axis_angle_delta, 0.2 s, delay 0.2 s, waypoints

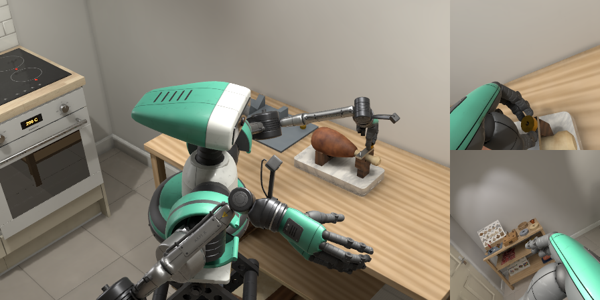R 347 -399 534, 88 28 -38, 34 -94 8, 96, tips 15 -12 123, 21 106 124, 4 106 125, -13 107 122, -28 104 102. L 521 486 155, 1 0 -100, -33 -94 0, 22, tips 15 -28 125, 24 -65 126, 6 -65 125, -10 -40 66, -21 -39 60. Base. Camera 213 -1267 1325, -10 82 -56, 100 7 -6

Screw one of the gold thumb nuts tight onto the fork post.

right position: 0.0 0.0 0.0; rotation: -0.05 -0.81 -0.58 0.1
left position: 0.0 0.0 0.0; rotation: -0.01 0.11 -0.99 4.5; gripper: 0.4; thumb: 0.3 -2.0 -0.7; index: -0.2 1.0 -0.4; middle: -0.1 0.9 -0.4; ring: 0.0 0.0 -0.3; little: 0.0 0.0 -0.2
base: 0.0 0.0 0.0
